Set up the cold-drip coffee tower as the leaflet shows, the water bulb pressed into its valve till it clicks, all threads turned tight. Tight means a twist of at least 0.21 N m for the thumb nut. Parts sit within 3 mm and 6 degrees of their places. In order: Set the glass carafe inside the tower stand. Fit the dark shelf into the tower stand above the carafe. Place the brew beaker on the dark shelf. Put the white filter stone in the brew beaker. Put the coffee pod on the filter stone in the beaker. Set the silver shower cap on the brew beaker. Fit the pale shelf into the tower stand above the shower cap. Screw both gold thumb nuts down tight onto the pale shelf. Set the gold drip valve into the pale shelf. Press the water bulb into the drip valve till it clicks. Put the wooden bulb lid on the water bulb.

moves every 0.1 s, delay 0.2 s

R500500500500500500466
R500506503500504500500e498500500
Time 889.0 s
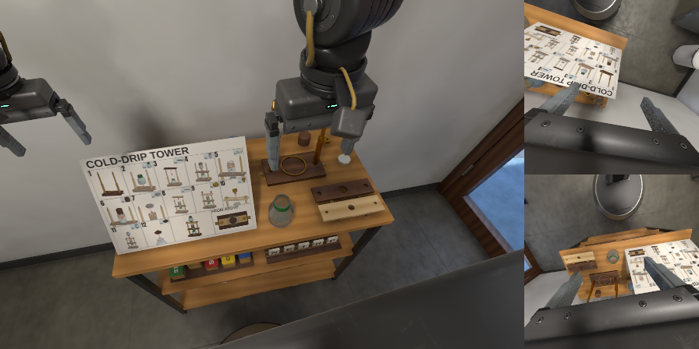C553 R518575314500600500403500474110e579495326 L397592337500600500403500475110e377508280 E485553

R499515507500510500500e496501502
R498529514500519500500e492510509
R497543520500527500500e489524519
R497553524500532500500e488535525
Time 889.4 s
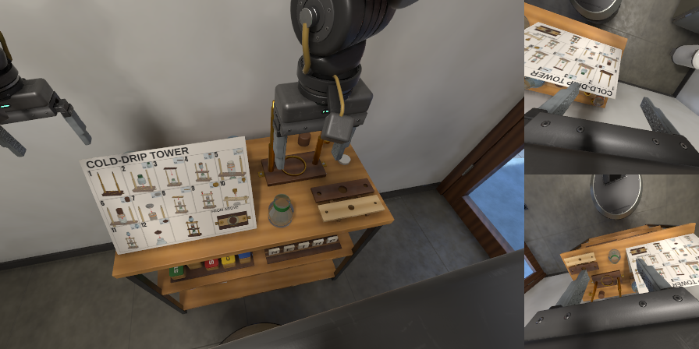C553 R518581317500600500401500488076e578496327 L397593337500600500403500475110e377508281 E485553

R498556525500534500500
R499556524501535500500
R499556523501536500500
R499555523501535500500
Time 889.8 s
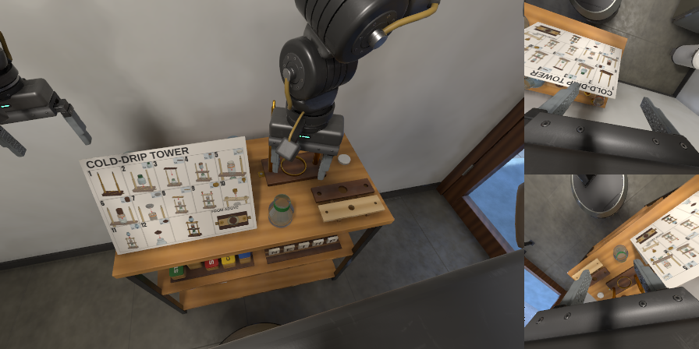C553 R517603326500600499406501533076e573512337 L397593337500600500403500475110e377508280 E485553

R498556523501535500500e494544516
R498556523501535500500e494543513
R498556524501535501500e495544510
R498555523501534501500e497549508
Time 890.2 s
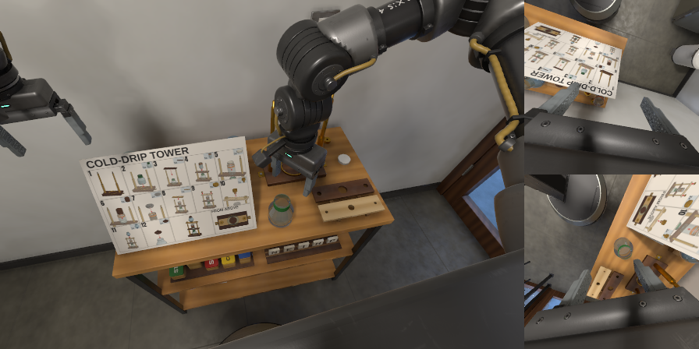C553 R516623334501600499428501569076e571525343 L397593337500600500403500475110e377508280 E485553

R499553522501533500500e497550506
R499543518501528500500e498538504
R499530513501519500500
R499517507501511501500
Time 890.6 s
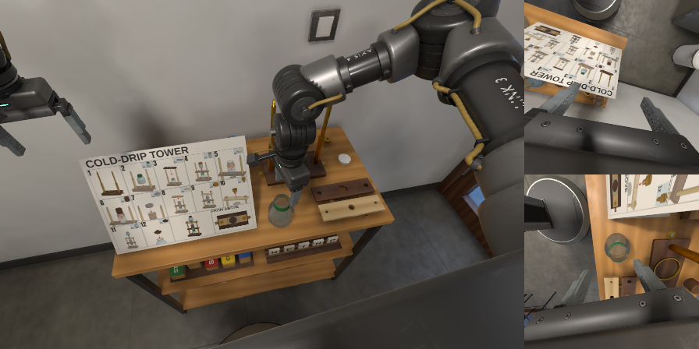C553 R516646344501600499471501596076e568547346 L397592337500600500403500475110e377508280 E485553

R499508503
R499502501501502500500
hold
hold
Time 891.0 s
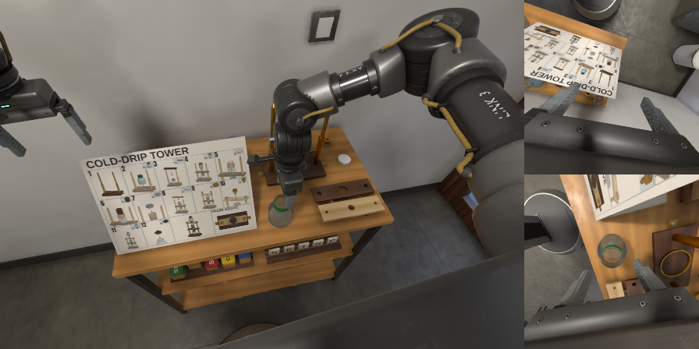C553 R516651346500600500481500598076e568551346 L397593337500600500403500475110e377508280 E485553

R500501500
R500509500500500501500
R499518500
R499524500
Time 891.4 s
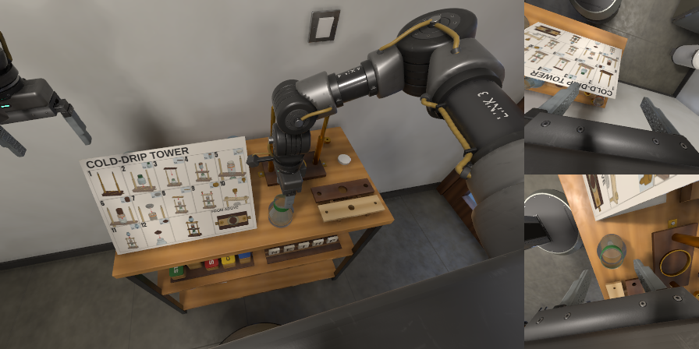C553 R515652346500600500481500598076e568552347 L397593337500600500403500475110e377508280 E485553

R499525500
R500522500
R500516500
R500509500
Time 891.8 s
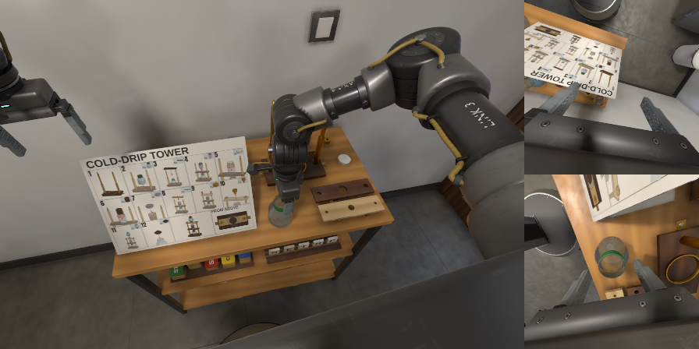C553 R515661346500600500481500598076e567558346 L397593337500600500403500475110e377508280 E485553

hold
R500501499
hold
R500500500
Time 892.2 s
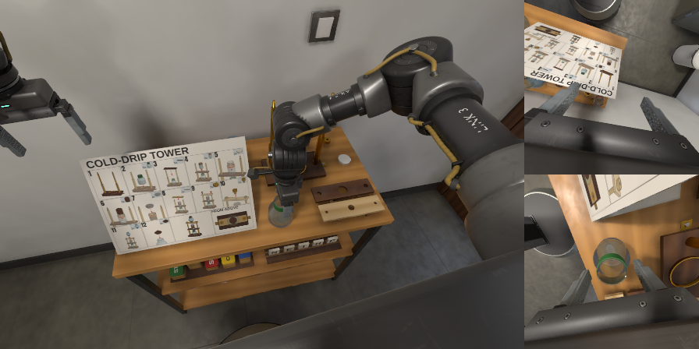C553 R515664346500600500481500598076e566561346 L397593337500600500403500475110e377508280 E485553

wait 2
R500500500500500500460
R500500500500500500460
R500500500500500500460
R500500500500500500460
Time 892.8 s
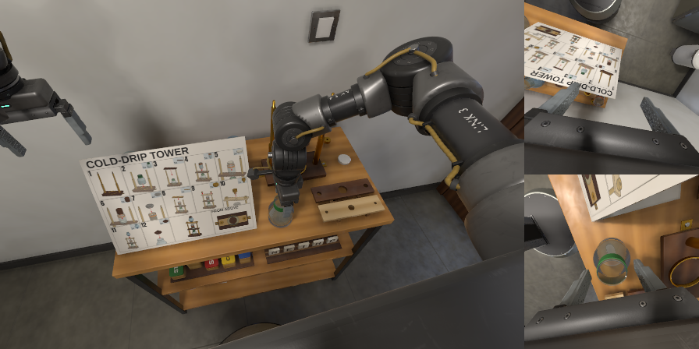C553 R515664346500600500481500598075e566561346 L397593337500600500403500475110e377508280 E485553

R500500499500500500460
R500500499500500500490
R500496500500500500490
R501489500499500500490
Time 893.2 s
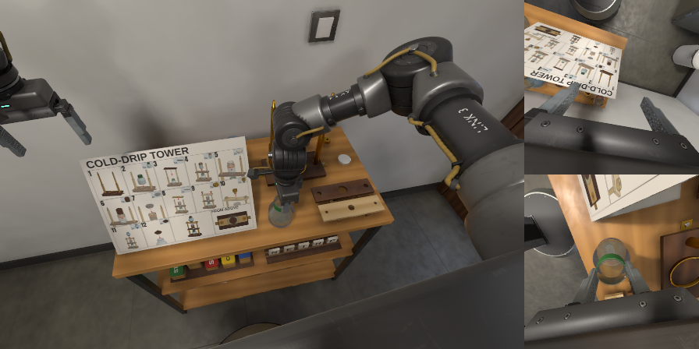C553 R515664346500600500481500598047e566561346 L397593337500600500403500475110e377508280 E485553

R506481506500506500500
R515477514500516500500
R523477522500525500500
R527481528500532500500
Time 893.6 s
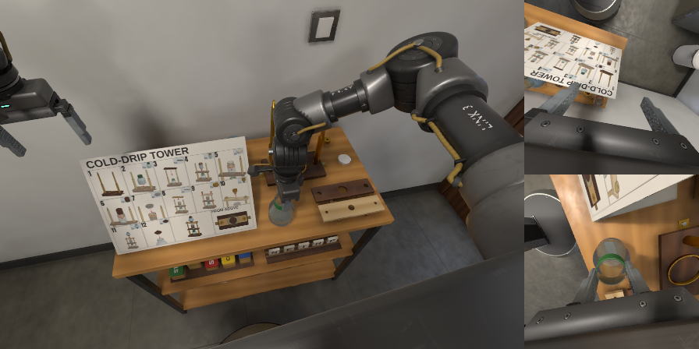C553 R517659347500600500487500599047e570557346 L397593337500600500403500475110e377508280 E485553

R528485532500535500500
R527488534500535500500
R524490538500535500500
R520492542500533500500
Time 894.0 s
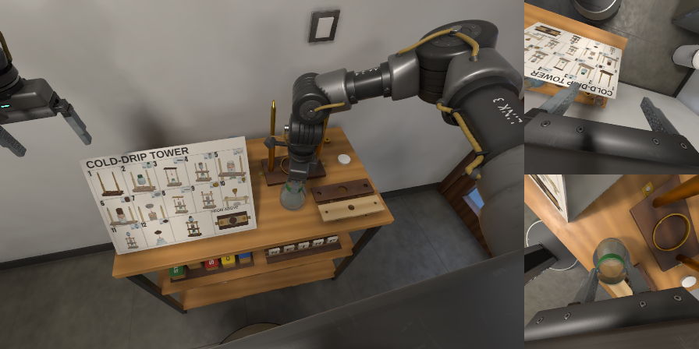C553 R527652359499600500531501595047e580554345 L397593337500600500403500475110e377508280 E485553

R512495547501525500500
R501498550
R491503550501496499500
R485508547500482499500
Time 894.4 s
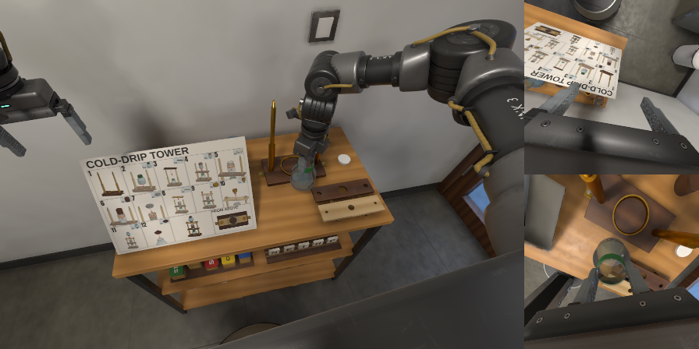C553 R534650376499600500565501576047e578554345 L397592337500600500403500475110e377508280 E485553

R486508538501477499500
R491506526501480500500
R497503514501487500500
R500502506
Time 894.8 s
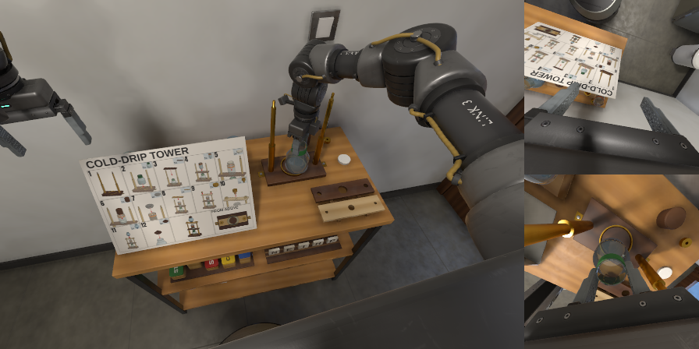C553 R530652392500600499551501586047e562557346 L397593337500600500403500475110e377508280 E485553

R501501502
R500501500500499500500
R499500500
hold
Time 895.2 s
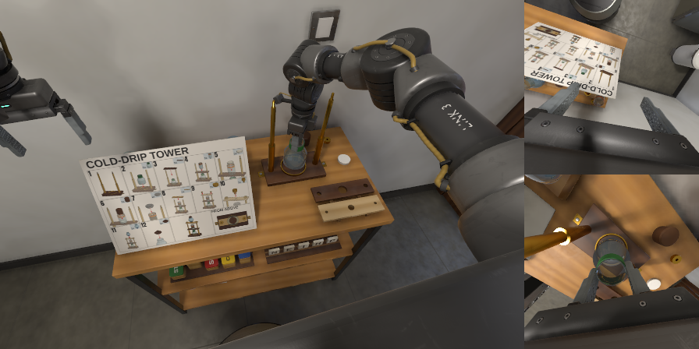C553 R529653396500600500541501591047e556558347 L397593337500600500403500475110e377508280 E485553

hold
R501504499
R501508499501500500500
R501511500
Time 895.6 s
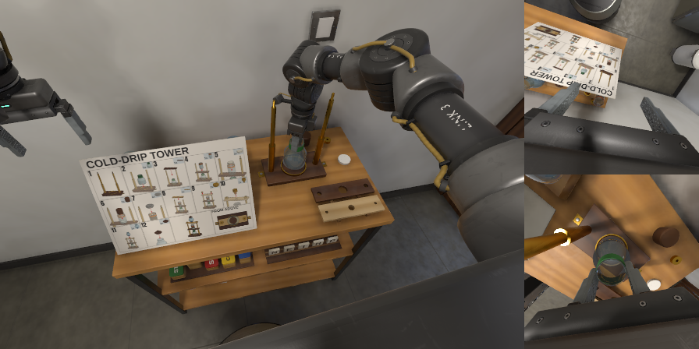C553 R529653396500600499541501591047e556558346 L397593337500600500403500475110e377508280 E485553

R500511500
R499510500
R500509499
R500505500
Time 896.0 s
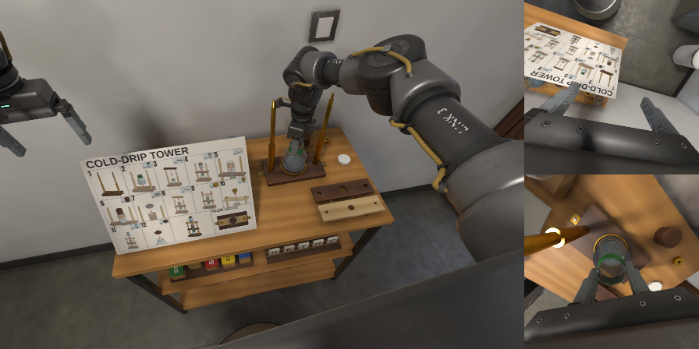C553 R529657396500600500541500591047e556561346 L397593337500600500403500475110e377508280 E485553

hold
hold
hold
R500500500500500500515
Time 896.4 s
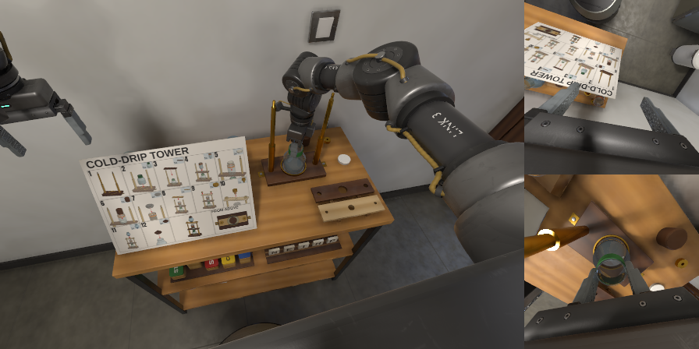C553 R529660396500600500541500591047e555563346 L397593337500600500403500475110e377508280 E485553

hold
hold
hold
R501496500
R501489500
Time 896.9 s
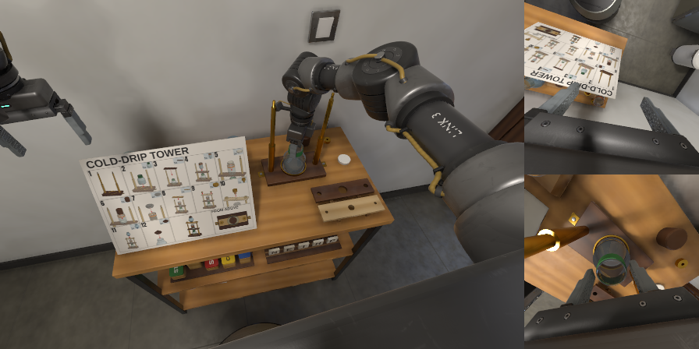C553 R529660396500600500541500591062e555563346 L397593337500600500403500475110e377508280 E485553

R500482497500501500500
R500479493500504500500
R504482483500509500500
R511487472499515500500e539485500
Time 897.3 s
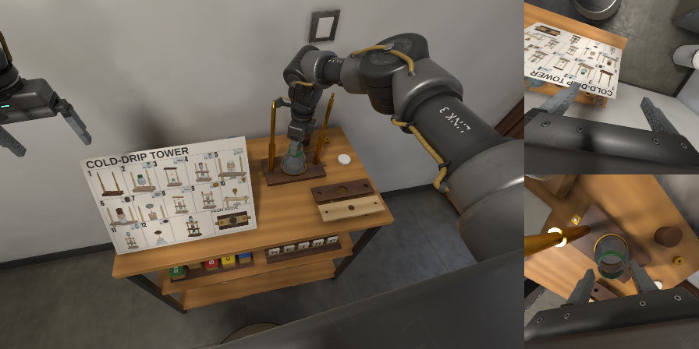C553 R530655395500600500542500591062e557560346 L397593337500600500403500475110e377508280 E485553

R521495465499513500500e548488497
R531504464500502500500e552494494
R539513469500490500500
R541517480499483500500
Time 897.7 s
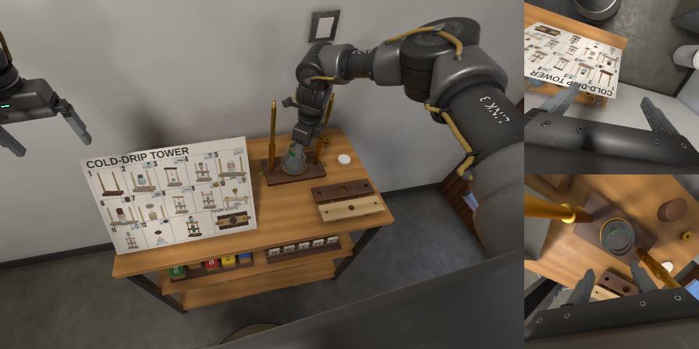C553 R535651385500600500555500583062e571554346 L397592337500600500403500475110e377508280 E485553

R537518489499482500500
R527514495499486500500
R516508498500491500500
hold
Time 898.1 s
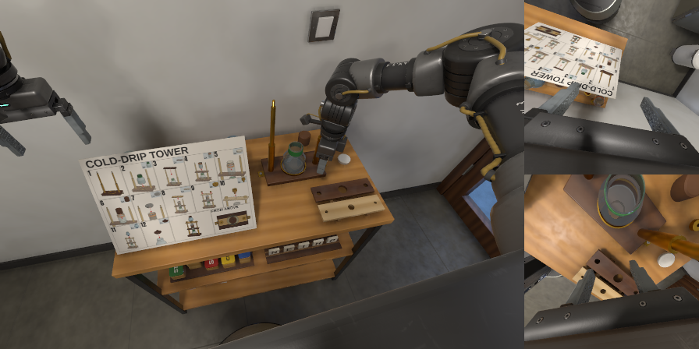C553 R551658377500600500534500594062e589555342 L397592337500600500403500475110e377508280 E485553

hold
R500500500
hold
hold
B500500496
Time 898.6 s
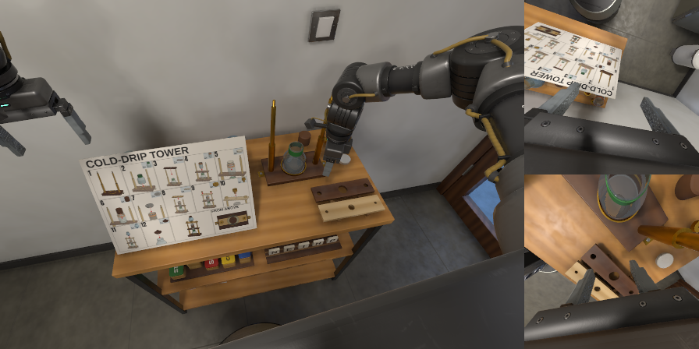C553 R553658377500600500531500595062e591555342 L397592337500600500403500475110e377508280 E485553

B500500489
B500500480
L502499500 B500500472
R502500500 B500500465
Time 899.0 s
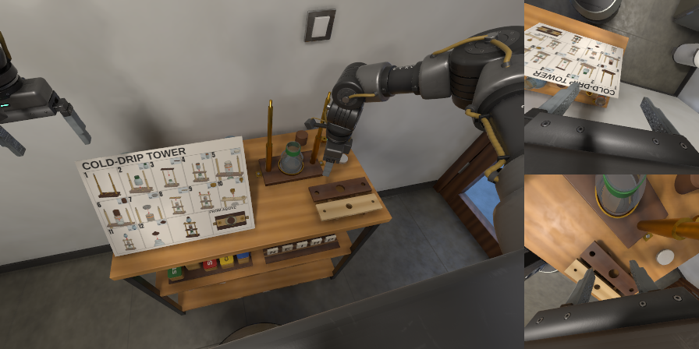C553 R553658377500600500531500595062e590555343 L398592337500600500403500475110e377508279 E485553

R502500500 B500500457
L501500501 B500500451
B500500444
R501500500 B500500439
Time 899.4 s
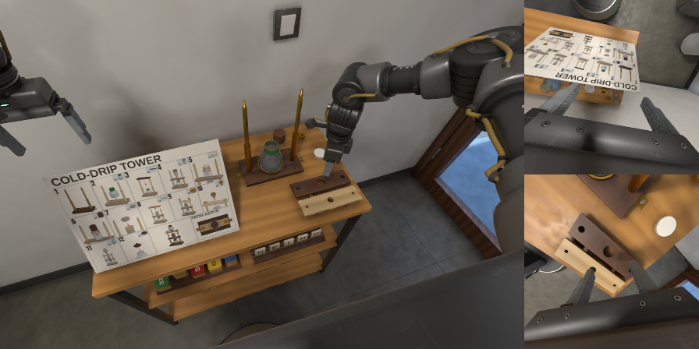C553 R553658377500600500531500595062e591555342 L398592337500600500403500475110e377508280 E485553

B500500434
R501500499 B500500428
R501500499 L502499500 B500500426
B500500421
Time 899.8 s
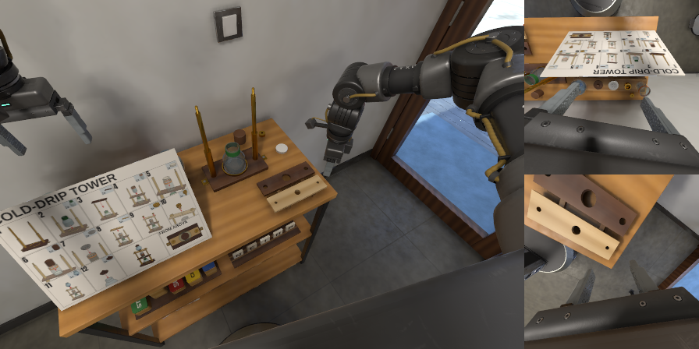C553 R553658377500600500531500595062e588555344 L398592337500600500403500475110e376508277 E485553

B500500420
R501500499500501500500 B500500418
B500500418
B500500417
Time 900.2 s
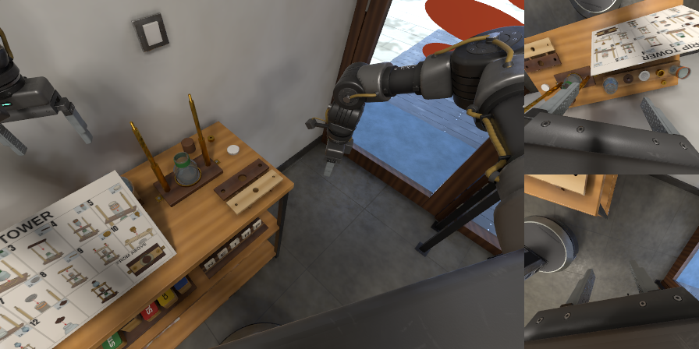C553 R553659377500600500531500595062e591555341 L398592337500600500403500475110e377508280 E485553

B500500418
B500500419
B500500422
R499499500 B500500426
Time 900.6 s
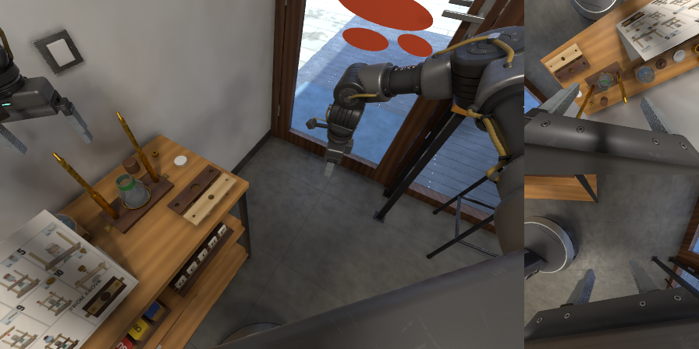C553 R554659376500600500532500595062e591555341 L398592337500600500403500475110e377508280 E485553

B500500430
L499500499 B500500434
B500500440
L499500499 B500500445
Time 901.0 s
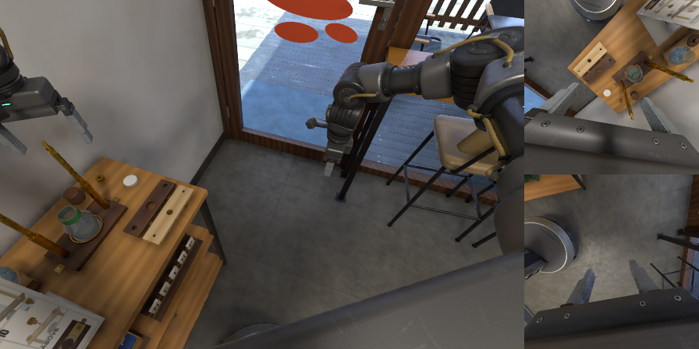C553 R553659377500600500532500595062e588555344 L398592337500600500403500475110e376508277 E485553

B500500452
R499500500 L499500499 B500500459
B500500466
R498500500500499500500 B500500474
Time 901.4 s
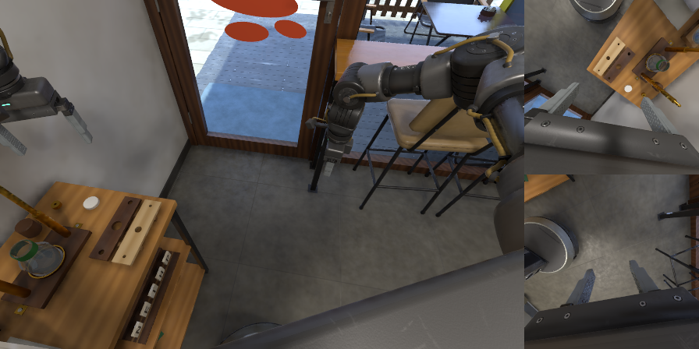C553 R553659377500600500532500595062e589555343 L398592337500600500403500475110e376508278 E485553

L498500499 B500500481
B500500490
R499499500 B502500496
L499500499 B509500500
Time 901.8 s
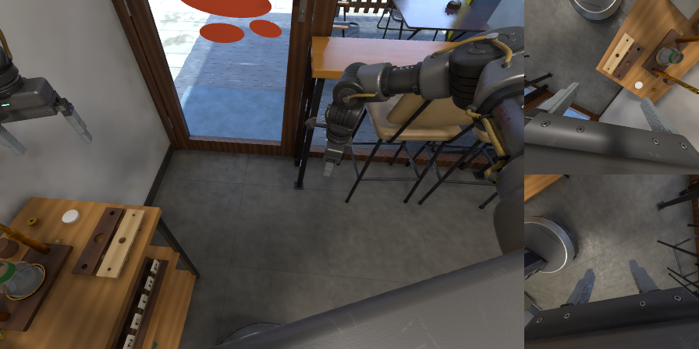C553 R553659377500600500531500595062e591555342 L397592337500600500403500475110e377508280 E485553

B520500501
B532500501
B543500501
B552500500
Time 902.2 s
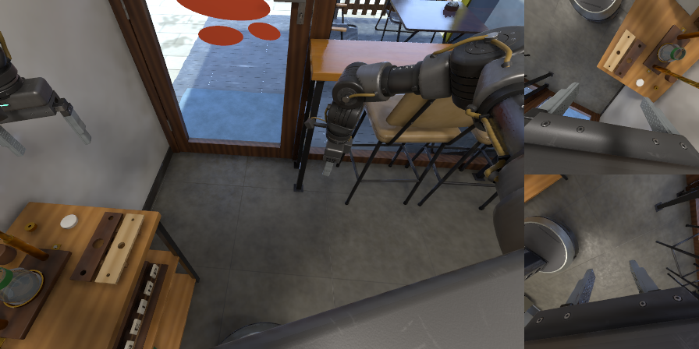C553 R553658378500600501531499595062e591556342 L397592338500600501403500475110e377508280 E485553

B557500500
B560500500
B561500501
B560500501
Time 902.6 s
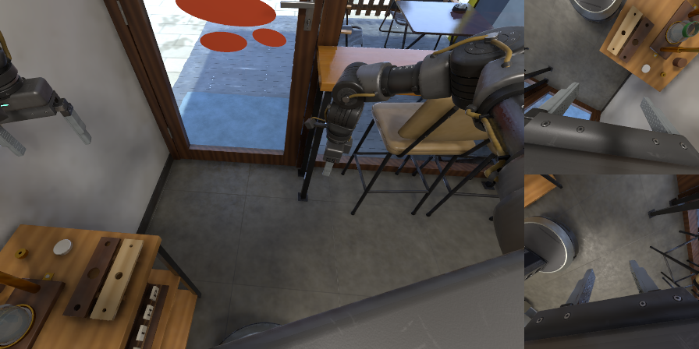C553 R553659377500600500531500595062e591555342 L397592337500600500403500475110e377508280 E485553

B555500500
R500500499 B549500500
B541500500
B529500500
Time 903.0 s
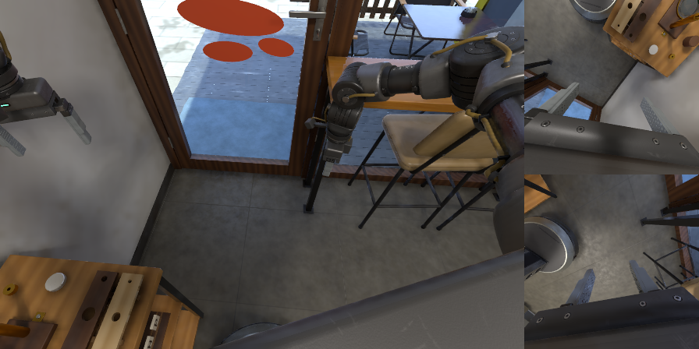C553 R553659377500600500531500595062e592555338 L398593337500600500403500475110e378508277 E485553

B518500500
B506500502
B500500509
B499500520
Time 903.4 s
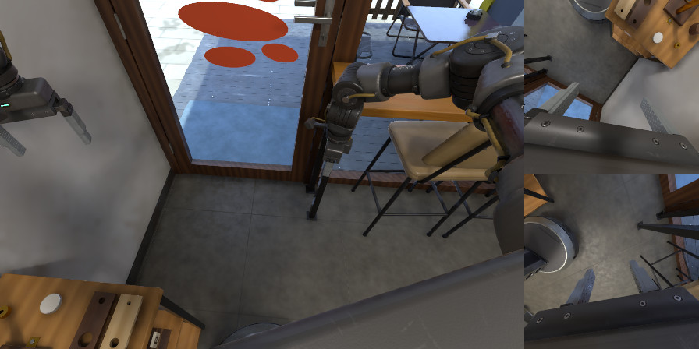C553 R553659376500600500531500595062e591555341 L398593337500600500403500475110e377508279 E485553

L499499498 B500500533
R497500502 L497501500 B500500545
R496500502 B500500554
L497501499 B500500562
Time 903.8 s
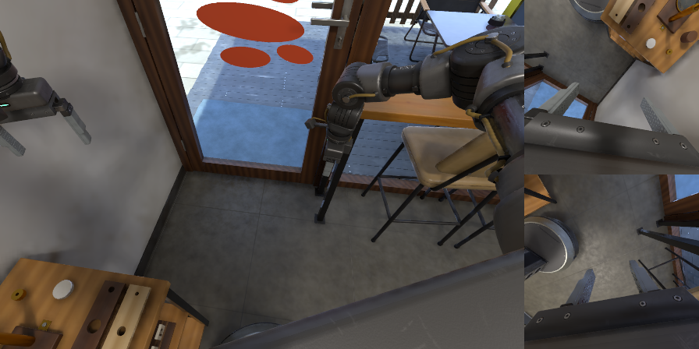C553 R552659377500600500531500595062e590555342 L397592337500600500403500475110e376508280 E485553

B500500570
R500499498 B500500574
B500500575
B500500576
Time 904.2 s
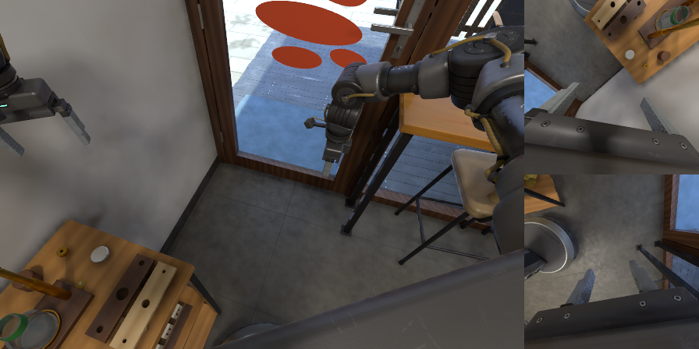C553 R552658377500600500531500595062e590555342 L397592337500600500403500475110e376508280 E485553

L500500500 B500500574
R500500500 B500500568
B500500562
B500500553
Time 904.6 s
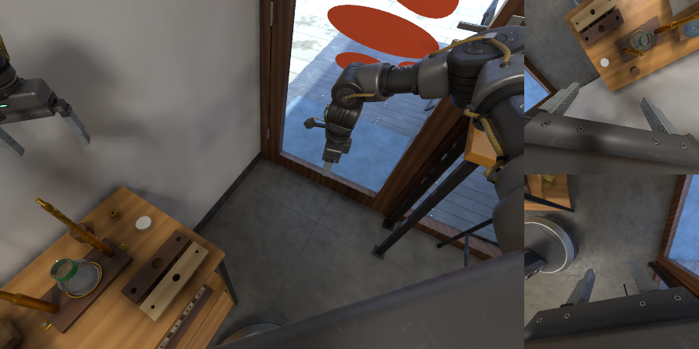C553 R552659377500600500531500595062e590555342 L397592337500600500403500475110e377508280 E485553

B500500544
R502500500 L502499501 B500500533
B500500519
R502500500
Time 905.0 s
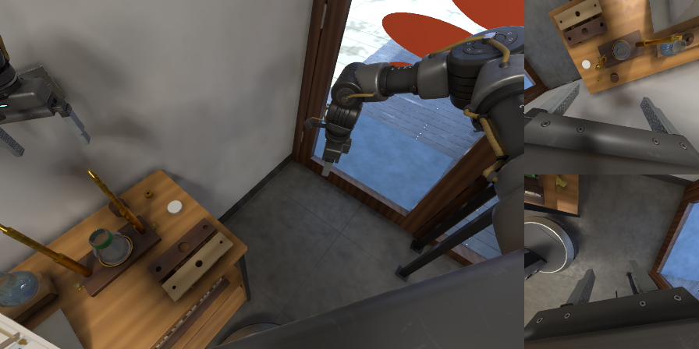C553 R552659377500600500531500595062e590556342 L397592337500600500403500475110e377508280 E485553

R503500499 L503500501
hold
R501500500 L501500500
hold
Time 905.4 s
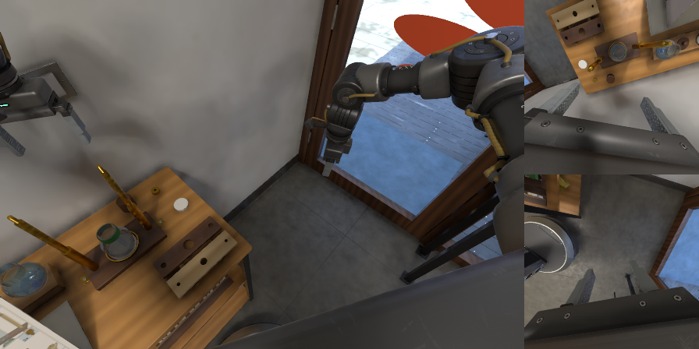C553 R553659377500600500531500595062e591555342 L397592337500600500403500475110e377508280 E485553

hold
hold
hold
hold
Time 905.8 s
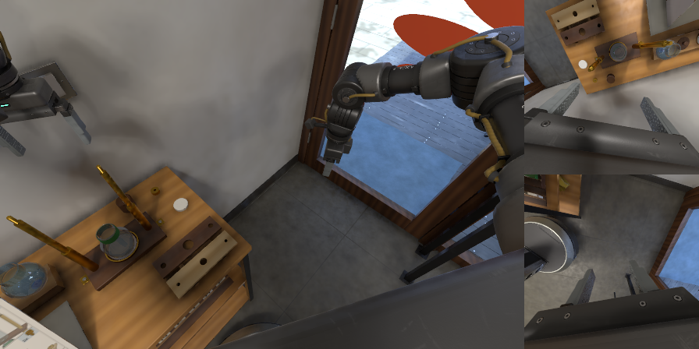C553 R553658377500600500531500595062e591555342 L398592337500600500403500475110e377508280 E485553

E510499
E536497
E569494
E597491
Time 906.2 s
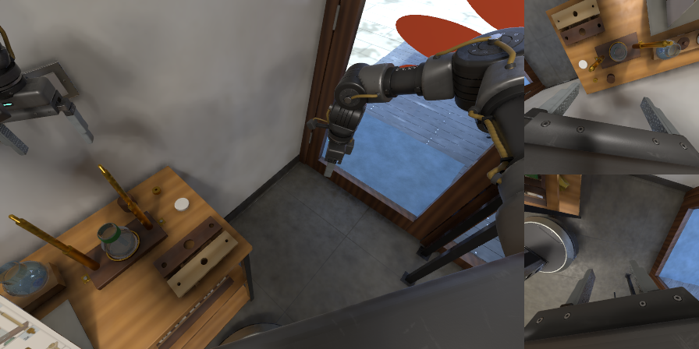C553 R556659376500600500533500594062e593555340 L400592339500600500403500477110e378508283 E486553

E610489
E604490
E578493
hold
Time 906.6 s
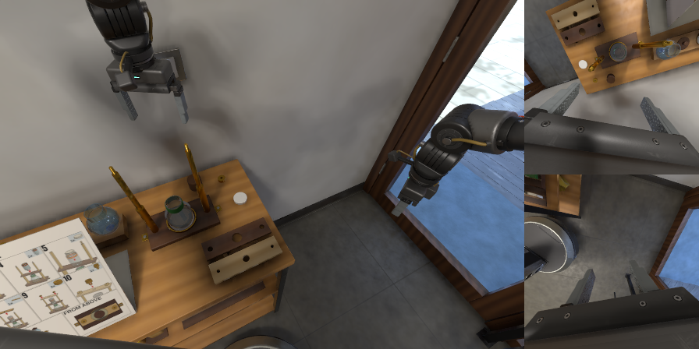C550 R614659335500600500571500570062e632556286 L458593371500600500402500522110e413509330 E512550

hold
hold
hold
hold
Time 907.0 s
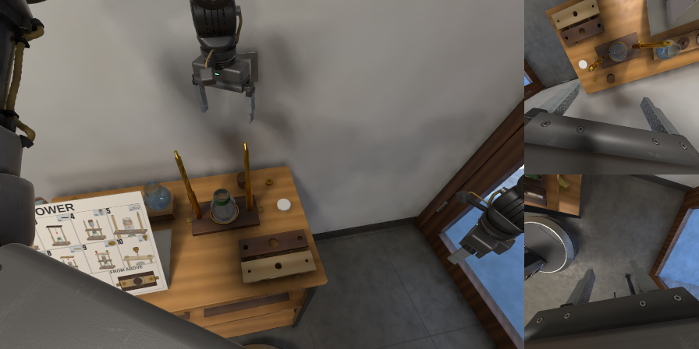C550 R629660316500600500581500558062e639557265 L480593376500600500407500537110e430509342 E521549

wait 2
B500500504
B500500518
L499500500 B500500535
R497499502 B500500546
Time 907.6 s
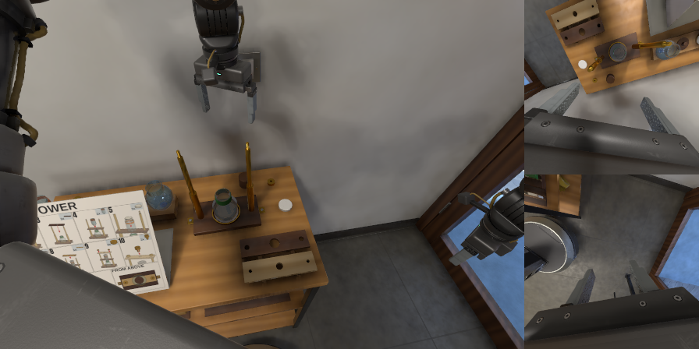C550 R629660316500600500581500558062e638557265 L480593376500600500407500537110e429509342 E521549

L495501501 B500500546
L497500500 B500500534
L501499499 B500500516
R504501497 L506498498
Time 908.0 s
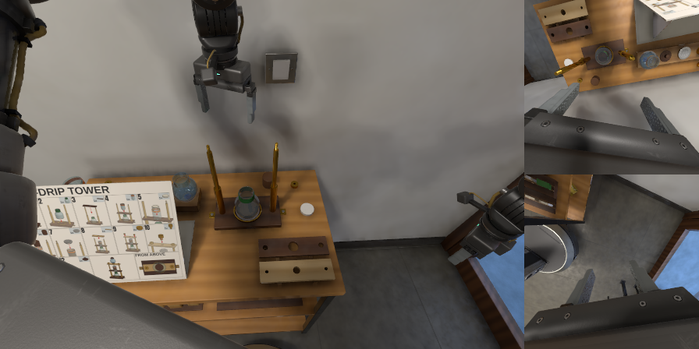C550 R629659316500600500581500558062e640557263 L480594376500600500407500537110e432509343 E521549

hold
hold
hold
L496501501
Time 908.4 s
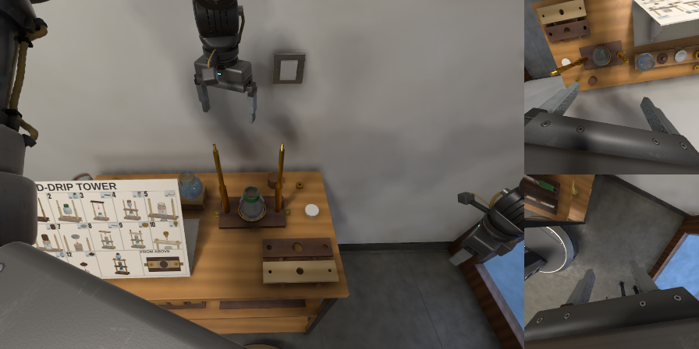C550 R629660316500600500581500558062e638557266 L480593376500600500407500537110e429509343 E521549

hold
hold
hold
hold
